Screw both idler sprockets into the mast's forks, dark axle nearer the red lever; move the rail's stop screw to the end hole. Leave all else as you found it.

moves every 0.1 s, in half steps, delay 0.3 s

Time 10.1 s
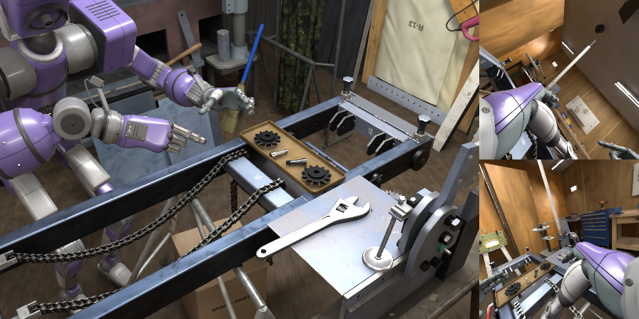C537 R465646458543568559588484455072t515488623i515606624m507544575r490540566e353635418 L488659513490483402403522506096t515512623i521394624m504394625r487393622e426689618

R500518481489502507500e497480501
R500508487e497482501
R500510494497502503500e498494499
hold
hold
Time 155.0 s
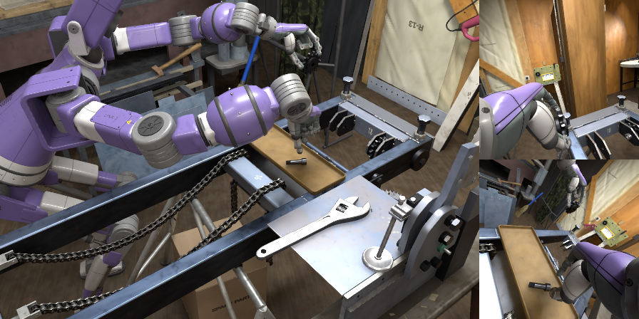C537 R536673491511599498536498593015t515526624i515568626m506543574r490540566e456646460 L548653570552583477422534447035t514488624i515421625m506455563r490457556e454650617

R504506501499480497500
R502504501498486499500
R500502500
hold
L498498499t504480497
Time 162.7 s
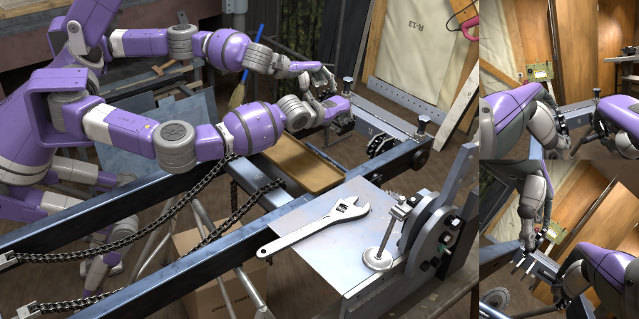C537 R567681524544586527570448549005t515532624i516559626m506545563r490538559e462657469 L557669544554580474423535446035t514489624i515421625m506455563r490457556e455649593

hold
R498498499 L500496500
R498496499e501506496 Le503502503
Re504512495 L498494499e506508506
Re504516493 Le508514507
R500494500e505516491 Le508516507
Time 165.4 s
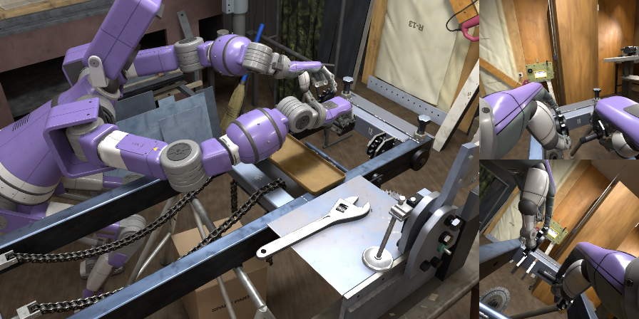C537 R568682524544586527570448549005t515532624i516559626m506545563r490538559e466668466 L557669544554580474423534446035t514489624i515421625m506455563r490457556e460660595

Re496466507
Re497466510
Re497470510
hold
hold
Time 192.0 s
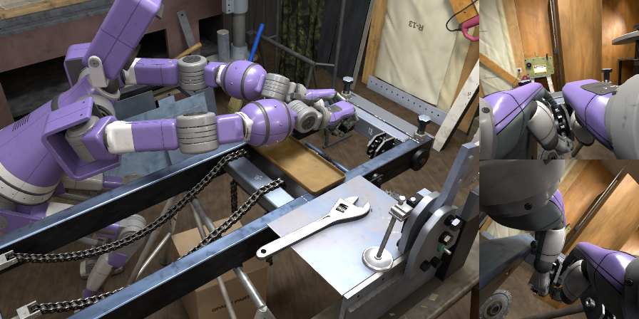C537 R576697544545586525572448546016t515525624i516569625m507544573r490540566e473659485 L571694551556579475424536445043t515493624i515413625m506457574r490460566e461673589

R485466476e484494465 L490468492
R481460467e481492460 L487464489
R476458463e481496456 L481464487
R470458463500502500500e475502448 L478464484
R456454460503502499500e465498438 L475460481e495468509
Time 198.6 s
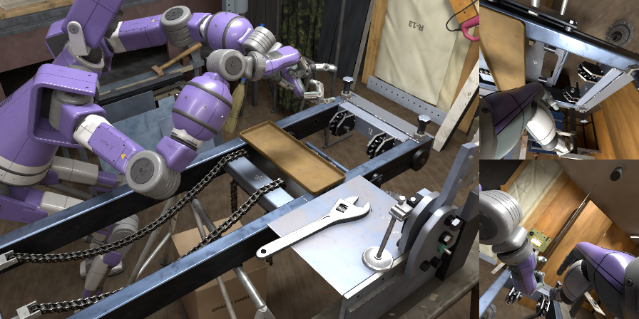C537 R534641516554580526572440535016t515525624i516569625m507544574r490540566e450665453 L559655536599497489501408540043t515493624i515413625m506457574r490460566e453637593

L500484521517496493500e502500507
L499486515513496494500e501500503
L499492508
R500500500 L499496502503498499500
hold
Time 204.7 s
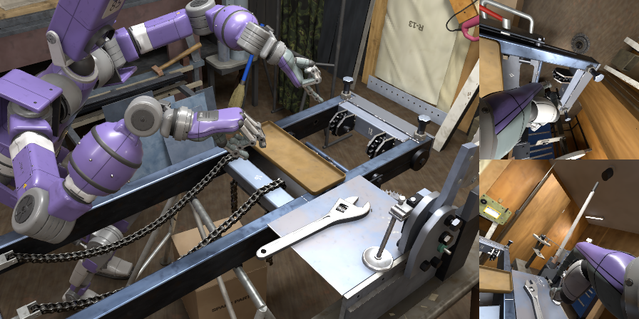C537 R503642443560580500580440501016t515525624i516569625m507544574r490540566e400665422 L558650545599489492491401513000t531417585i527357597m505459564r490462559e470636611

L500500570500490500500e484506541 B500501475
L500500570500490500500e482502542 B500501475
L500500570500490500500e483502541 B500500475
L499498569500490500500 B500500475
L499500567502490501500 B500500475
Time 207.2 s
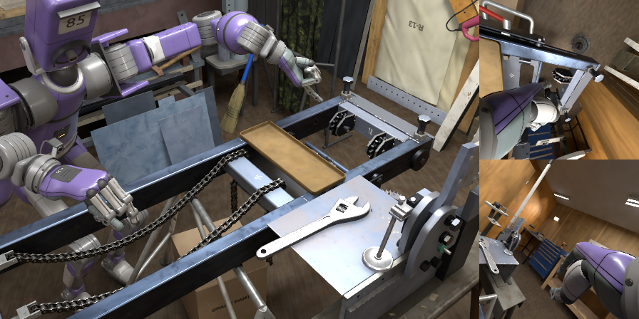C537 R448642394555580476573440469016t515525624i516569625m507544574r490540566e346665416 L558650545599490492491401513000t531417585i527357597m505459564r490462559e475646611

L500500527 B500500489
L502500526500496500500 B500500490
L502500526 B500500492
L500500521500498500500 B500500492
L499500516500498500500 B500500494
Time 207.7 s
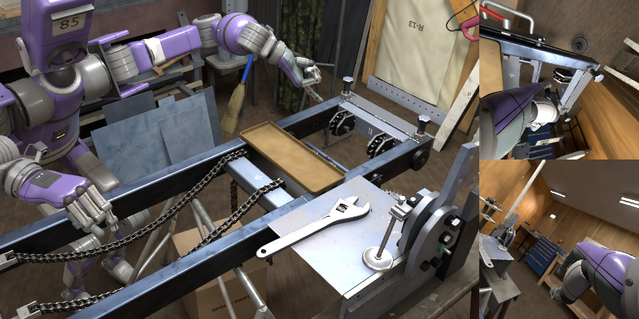C537 R441642390554580474572440465016t515525624i516569625m507544574r490540566e340665417 L558650545599490492491401512000t531417585i527357597m505459564r490462559e475648610

L499500515500496500500 B500500494
L500500513 B500500496
L501500509 B500500496
L502500507
L501500504 B500500498
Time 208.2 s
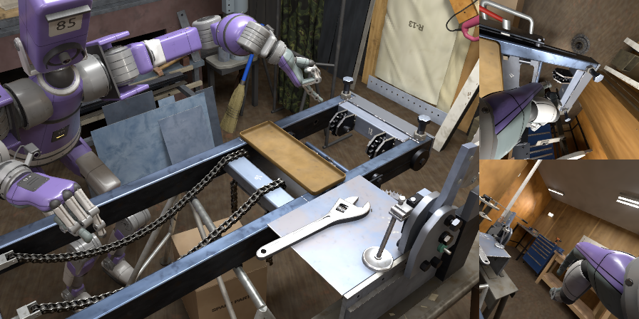C537 R437642388553580472571440463016t515525624i516569625m507544574r490540566e336665417 L558650546599490492491401512000t531417585i527357597m505459564r490462559e474649610

hold
hold
hold
L501506496506502502500
L504512489511504504500
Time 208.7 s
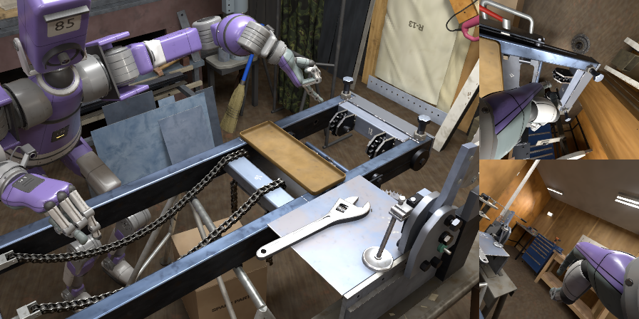C537 R435642387553580472571440463016t515525624i516569625m507544574r490540566e335665418 L558650545599490492491401513000t531417585i527357597m505459564r490462559e474650610

L506520481519506506500
L508526475525510508500
L509530473530512510500
L510532470532512511500
L510534470534510511500
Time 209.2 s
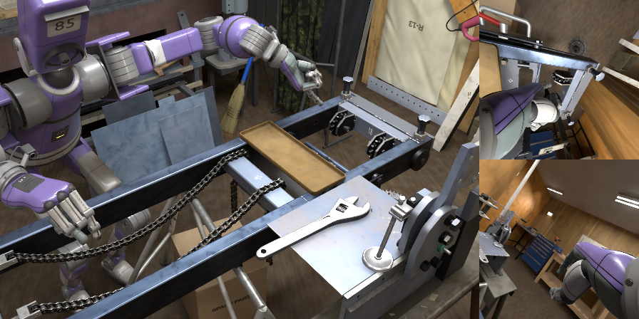C537 R435642387553580472571440463016t515525624i516569625m507544574r490540566e335665418 L559653542599494487495400503000t531417585i527357597m505459564r490462559e476649607

L510534470534512511500
L511534468534512511500
L512532470532510511500
L510532470532512511500
L511532468532512511500
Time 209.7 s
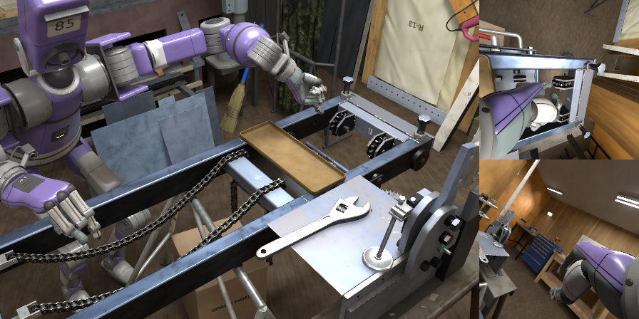C537 R436642387553580472571440463016t515525624i516569625m507544574r490540566e335665418 L562662534597510477503404472000t531417585i527357597m505459564r490462559e481647598

L511532468532512511500
L511532468532512511500
L511534468534512511500
L512534468535512509500
L512532468533510509500
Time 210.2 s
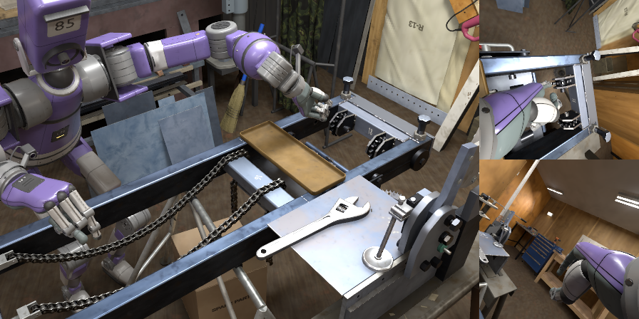C537 R435642387553580471571440463016t515525624i516569625m507544574r490540566e335665418 L565671525592527472508417444000t531417585i527357597m505459564r490462559e486645586

L511534468532510511500
L512534470530512510500
L514536475529512509500
L521538488523508507500
L526542498517506506500
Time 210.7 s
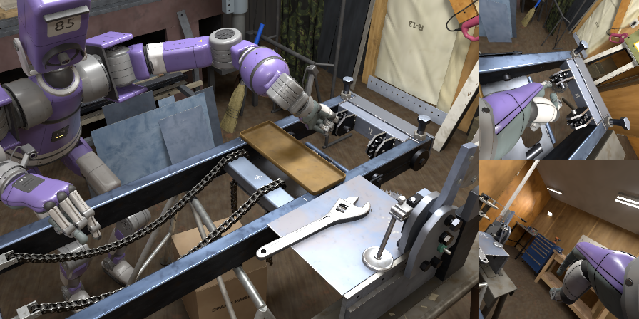C537 R435642387553580471571440463016t515525624i516569625m507544574r490540566e335665418 L568681517586544474508439421000t531417585i527357597m505459564r490462559e489645571

L530542512511504504500
L530538518
L529534522
L527532521
L527530521
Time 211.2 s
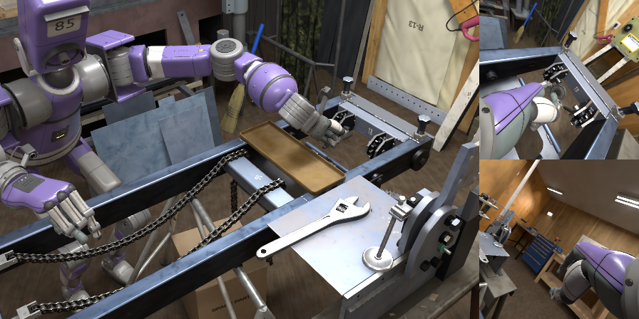C537 R436642387553580472571440463016t515525624i516569625m507544574r490540566e335665418 L574692516581553477505454412000t531417585i527357597m505459564r490462559e489649560

L525528521
L524526518
L520524517
L517518514
L511512510
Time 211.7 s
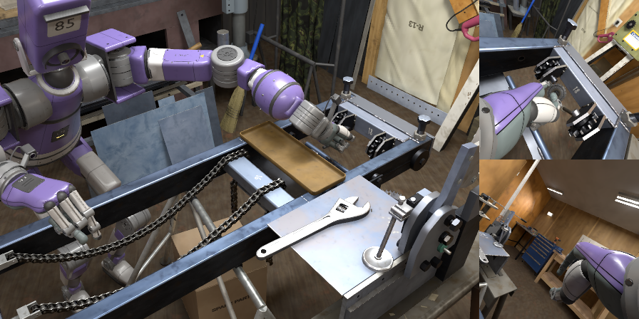C537 R436642387553580472571440463016t515525624i516569625m507544574r490540566e335665418 L581700522581553477505453412000t531417585i527357597m505459564r490462559e490653559

L510500508
L508488507
L501478498
L489472490i502500500
L482470486i506500500
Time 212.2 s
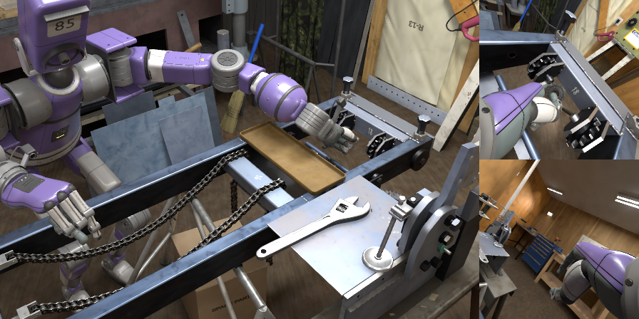C537 R436642387553580472571440463016t515525624i516569625m507544574r490540566e335665418 L585703525581553477505453412000t531417585i526357597m505459564r490462559e489656557

L482472486
L482472486i507501501
L482474486
L482486486i506502502
L485504489i506503503
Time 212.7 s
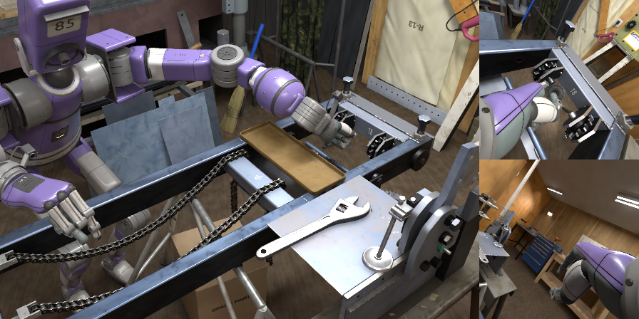C537 R436642387553580472571440463016t515525624i516569625m507544574r490540566e335665418 L581697522582553477506452412000t531417585i524356596m505459564r490462559e490653559

L499522502
L517534514i500501501
L531538523i497499499
L535538528i496498498
L528518524i497498498
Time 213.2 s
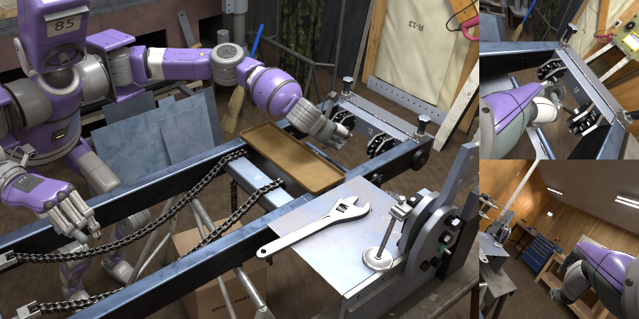C537 R435642387553580472571440463016t515525624i516569625m507544574r490540566e335665418 L579698520582553477505453412000t531417585i532359599m505459564r490462559e490652560

L515496513
L499478497
L489472490
L482468486i505500500
L480470485i507501501
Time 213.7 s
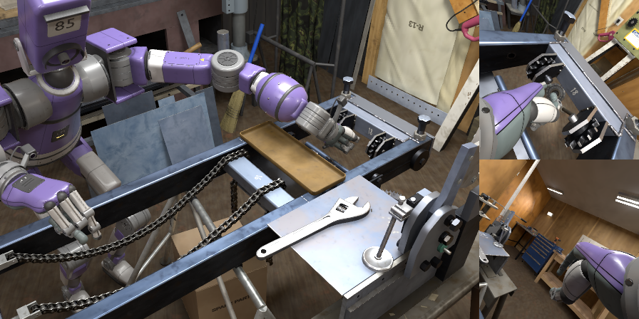C537 R436642387553580472571440463016t515525624i516569625m507544574r490540566e335665418 L585703525581553477505453412000t531417585i525356597m505459564r490462559e489656557

L482470486i506501501
L482474486i506502502
L482486486i506502502
L485504487i506502502
L500520500i505502502
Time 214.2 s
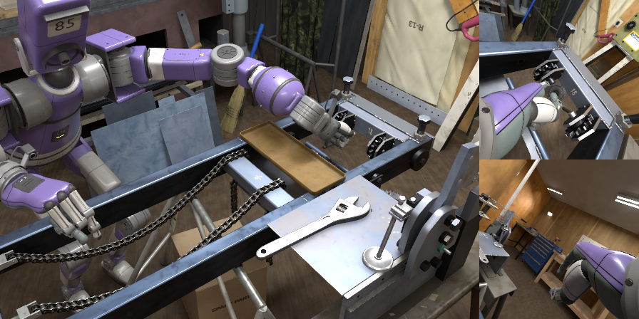C537 R436642387553580472571440463016t515525624i516569625m507544574r490540566e335665418 L580696521582553477506452412000t531417585i525356596m505459564r490462559e490652559

L513530511i501501501
L513520511i497499499
L503508503i496498499
hold
Li498500500
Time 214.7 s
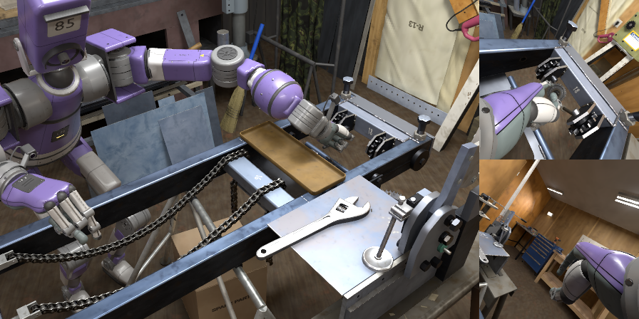C537 R436642387553580472571440463016t515525624i516569625m507544574r490540566e335665418 L580699521582553477505453412000t531417585i531358599m505459564r490462559e490653559

Li499499498
hold
Li500500499
L503500499
hold
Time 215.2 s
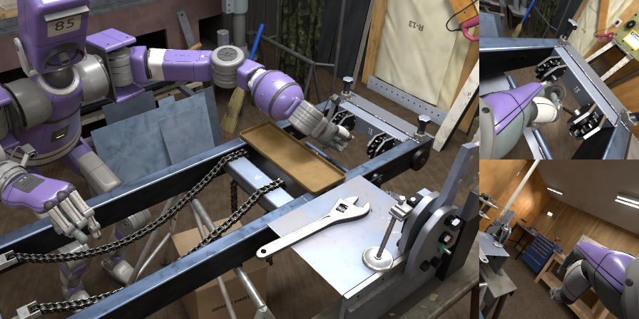C537 R436642387553580472571440463016t515525624i516569625m507544574r490540566e335665418 L580700521581553477505453412000t531417585i527356597m505459564r490462559e490654559

Li500500501
Li500501501
Li500500501
L508510507
L523526520
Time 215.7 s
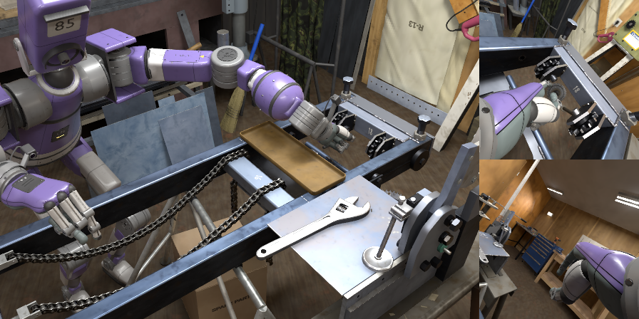C537 R435642387553580472571440463016t515525624i516569625m507544574r490540566e335665418 L580700521581553477505453412000t531417585i527356597m505459564r490462559e490654559

L530526524i500500499
L524506518i500499499
L507486504i500500499
L492476493
L485470489i504500499
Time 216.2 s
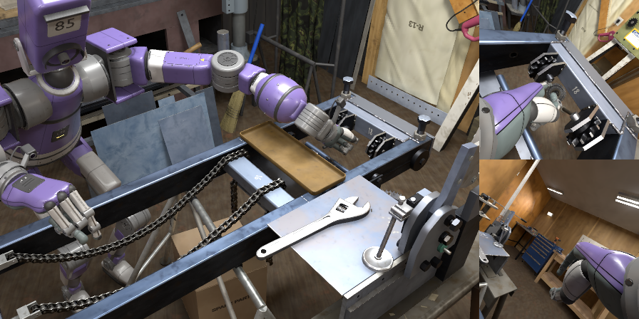C537 R436642387553580472571440463016t515525624i516569625m507544574r490540566e335665418 L585704525581553477505453412000t531417585i527357597m505459564r490462559e489656557

L482468486i506500500
L482470486
L480470485i506502503
L482480486
L483496488i506503504e499488502
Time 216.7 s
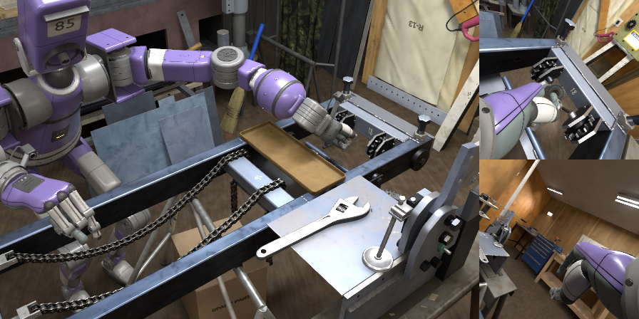C537 R436642387553580472571440463016t515525624i516569625m507544574r490540566e335665418 L582698522582553477506452412000t531417585i525356596m505459564r490462559e490654558

L493514496
L508526507i503499498
L524538518502500501500i499497497
L532540525i497497497
L531530527i496497497
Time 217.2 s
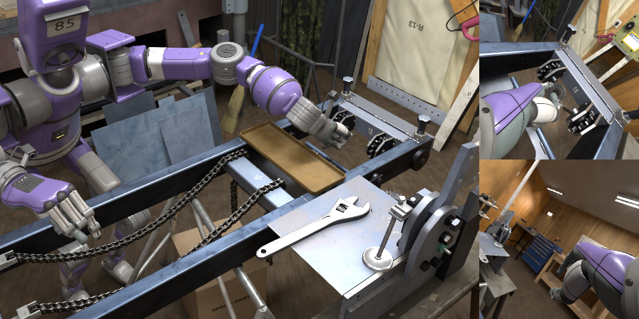C537 R435642387553580472571440463016t515525624i516569625m507544574r490540566e335665418 L579697520582553477505453412000t531417585i531359600m505459564r490462559e490651559

L522506518i498497497
L507486504
L494474494i500498497
L484470491i503498497
L478470489i506498497
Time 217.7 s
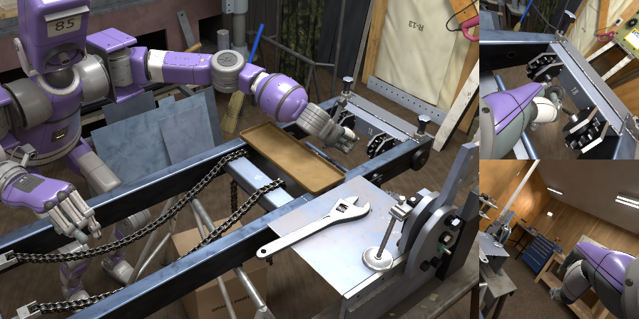C537 R436642387553580472571440463016t515525624i516569625m507544574r490540566e335665418 L585703525581553477506453412000t531417585i526355595m505459564r490462559e489656556

L479470487i507498497
L481470487
L480478489
L482494492i507498497
L490514497
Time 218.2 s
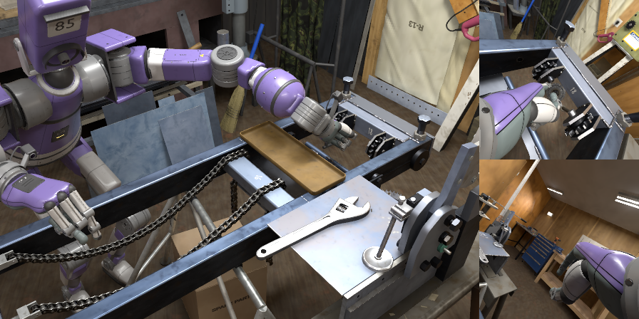C537 R436642387553580472571440463016t515525624i516569625m507544574r490540566e335665418 L581697521582553477505453412000t531417585i525356597m505459564r490462559e490652558

L506528508
L524536518i499498497
L534540526i496497497
L532530525
L522506518
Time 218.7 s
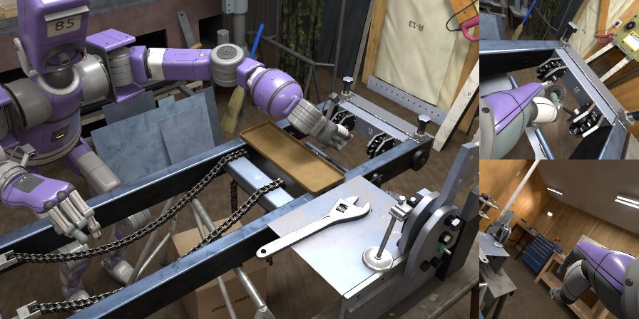C537 R436642387553580472571440463016t515525624i516569625m507544574r490540566e335665418 L580699521582553477506453412000t531417585i532355595m505459564r490462559e490652559

L507484504i499502502
L494474494i499503504
L485470489i502505506
L480468485i505506507
L480472485
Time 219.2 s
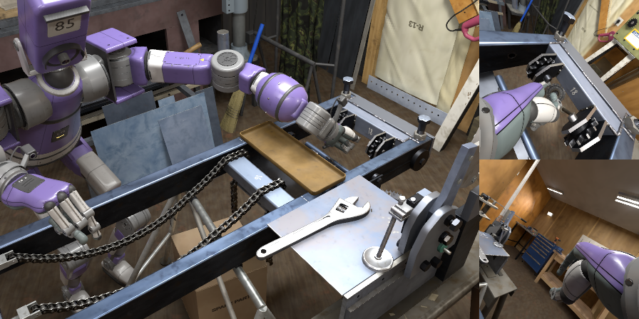C537 R436642387553580472571440463016t515525624i516569625m507544574r490540566e335665418 L585702525582553477506453412000t531417585i524354594m505459564r490462559e489656557

L482472486i506503503
L481480487i507498497
L481496487i505497496
L491516495i502495495
L508530509i496494493
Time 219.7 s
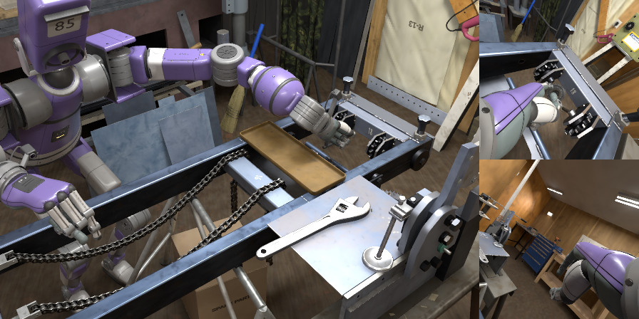C537 R436642387553580472571440463016t515525624i516569625m507544574r490540566e335665418 L580695521582553477506453412000t531417585i528362602m505459564r490462559e490652559

L523536520i494494493
L532540525i496498498
L532528525i499501501
L527502521
L512480508
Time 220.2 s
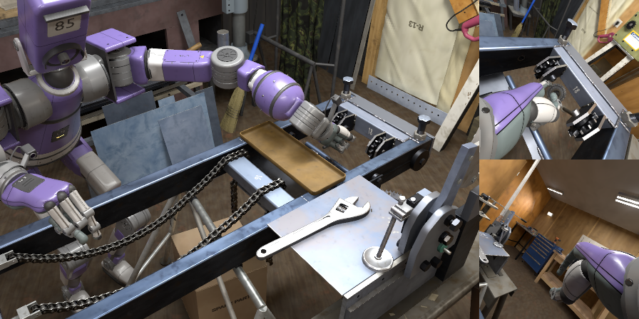C537 R436642387553580472571440463016t515525624i516569625m507544574r490540566e335665418 L582701522582553477505454412000t531417585i527355594m505459564r490462559e490654558

L497470497i503500501
L487464489i506501502
L482464486i506502503
L480468489i507500500
L478470489i507498497
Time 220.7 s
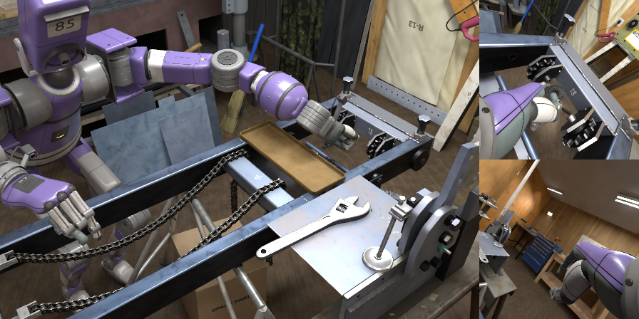C537 R436642387553580472571440463016t515525624i516569625m507544574r490540566e335665418 L585700524582553477506452412000t531417585i521356596m505459564r490462559e489655557

L477484488i506498497
L477502486
L487520494i499496496
L504530508i494495494
L513526513i494494494
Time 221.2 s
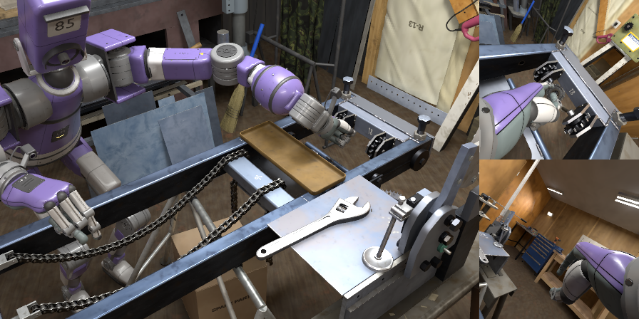C537 R436642387553580472571440463016t515525624i516569625m507544574r490540566e335665418 L580694520582553477505453412000t531417585i531361602m505459564r490462559e490651559

L508514507i496498497
Li499500500
Li501501501
hold
L508508507i501501501
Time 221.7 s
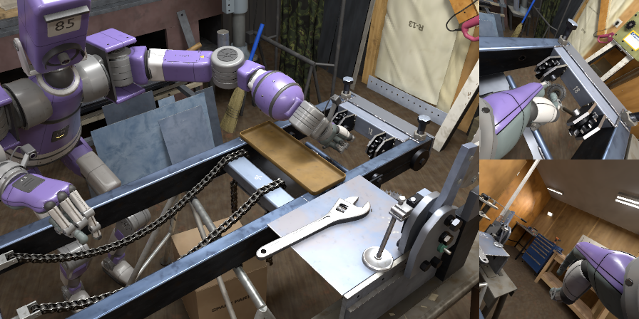C537 R436642387553580472571440463016t515525624i516569625m507544574r490540566e335665418 L580700521582553477505454412000t531417585i525355595m505459564r490462559e490654559

L524526518
L531526523
L525504519
L517484512
L513480511i502500500
L511482512i507500500
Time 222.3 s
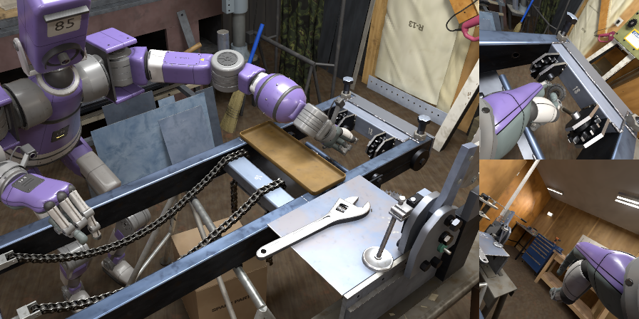C537 R436642387553580472571440463016t515525624i516569625m507544574r490540566e335665418 L584704524581553477506454412000t531417585i526357597m505459564r490462559e489656557

L505484512i507499499
L497488510i507496496
L492488506i507495493
L487486500i507495494
L482482496i504498497
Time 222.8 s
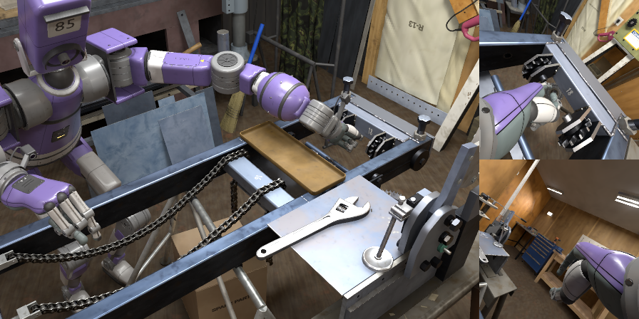C537 R436642387553580472571440463016t515525624i516569625m507544574r490540566e335665418 L587701525582552476505452412000t531417585i525360601m505459564r490462559e489656555

L478480495i499496496
L476480490i494497497e498480512
L476484490i494497497
L475484488i494497497
L477492488i494497497
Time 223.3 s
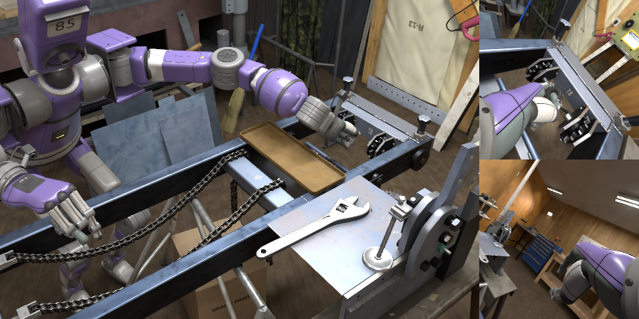C537 R436642387553580472571440463016t515525624i516569625m507544574r490540566e335665418 L584697523581553476504453412000t531417585i532360601m505459564r490462559e490654558

L478504489
L480506489i498497497
L480494485i503498497
L478482482i505498497
L478478482i504498497
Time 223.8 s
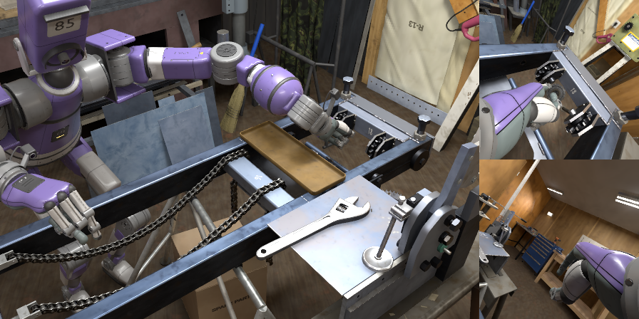C537 R436642387553580472571440463016t515525624i516569625m507544574r490540566e335665418 L579695520582553477505453412000t531417585i522358599m505459564r490462559e490651559

L485482487i502500500
L494492494
hold
hold
hold
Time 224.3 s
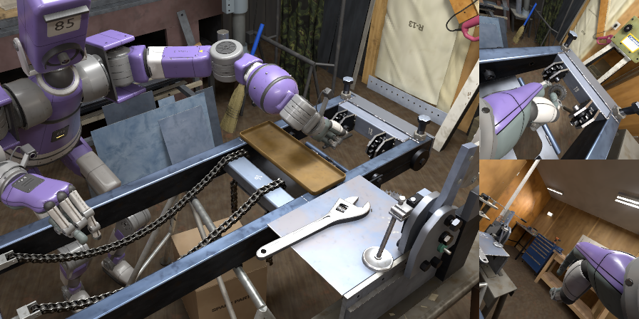C537 R435642387553580472571440463016t515525624i516569625m507544574r490540566e335665418 L574692516582553477505454412000t531417585i527356596m505459564r490462559e489649560

L494490500497502503500
L487480502491502510500
L477466505486502517500
L471456505481502521500
L467452504477502524500
L467456506477504526500
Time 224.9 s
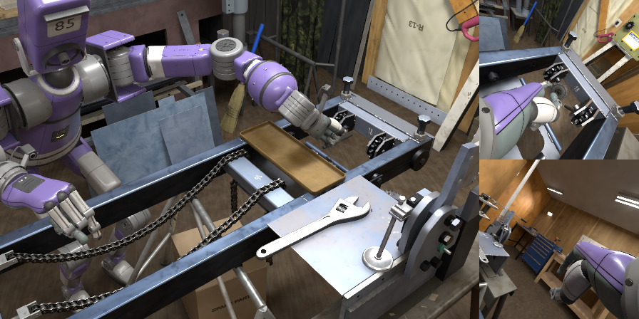C537 R436642387553580472571440463016t515525624i516569625m507544574r490540566e335665418 L572689515580555475506451413000t531417585i527357597m505459564r490462559e489648561

L470464509478502529500
L471472512478502529500
L475480513478500529500
L477484513479500531500
L479488514479500531500
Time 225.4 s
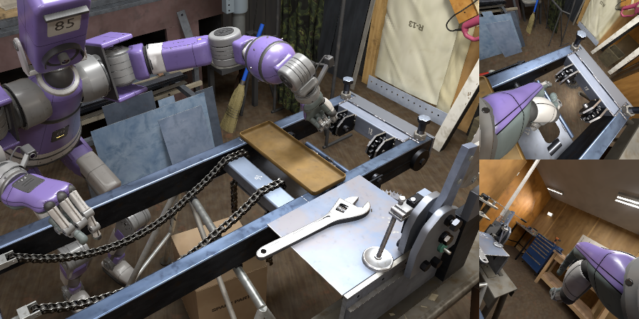C537 R435642387553580472571440463016t515525624i516569625m507544574r490540566e335665418 L563679517566565462517438424000t531417585i527357597m505459564r490462559e489643570

L477488513479502531500
L477488513480502529500
L477488513480500529500
L479492514481500527500
L481494513481500525500
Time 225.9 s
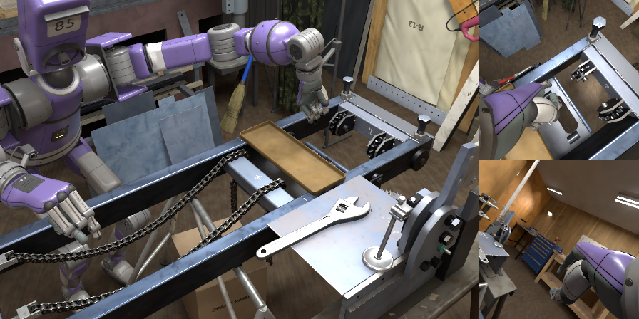C537 R435642387553580472571440463016t515525624i516569625m507544574r490540566e335665418 L556675519547571448535431437000t531417585i527357597m505459564r490462559e488642574

L486494510485500520500
L490496505491500514500
L495498503496500507500
hold
L500500500
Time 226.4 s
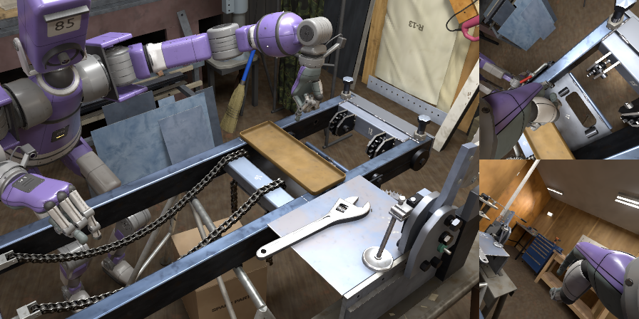C537 R436642387553580472571440463016t515525624i516569625m507544574r490540566e335665418 L550672522530570435551431449000t531417585i527357597m505459564r490462559e488642575

hold
hold
L508514502
L515528507
L518544508501500503500
L517552506
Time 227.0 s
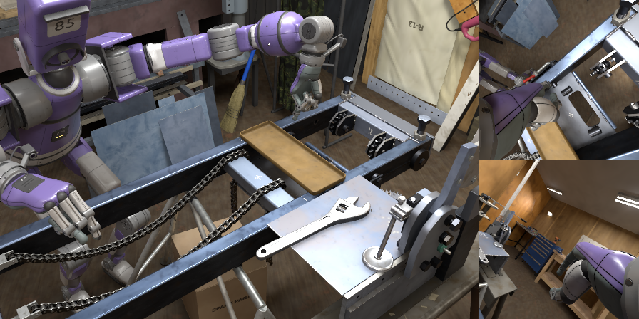C537 R435642387553580472571440463016t515525624i516569625m507544574r490540566e335665418 L549672522528570434554432450000t531417585i527357597m505459564r490462559e488642575

L510556501
L502554501
L494548498e501512517
L491542495e499512516
L491536495e500516513
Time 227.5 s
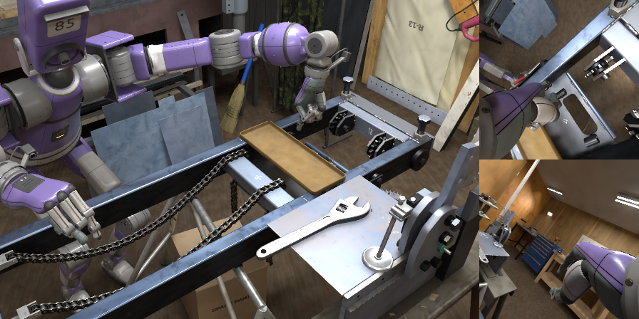C537 R436642387553580472571440463016t515525624i516569625m507544574r490540566e335665418 L553683524527570434554433450000t531417585i527357597m505459564r490462559e489646574

L493532496e499514510
L495526496
L495518496
L486506491
L477498486
